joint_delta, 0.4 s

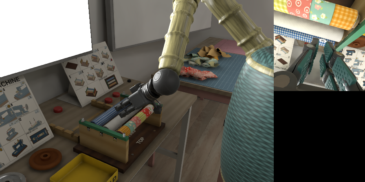R joints 134 -1 66 128 -108 -72 -50, 537 189 935, 73 2 -68, -4 100 -1, 14. Torso joints 501. Base. Camera 19 851 1394, 52 -75 -41, -81 -59 4

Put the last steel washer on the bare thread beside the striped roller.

R515384517462469423600498 B500500500
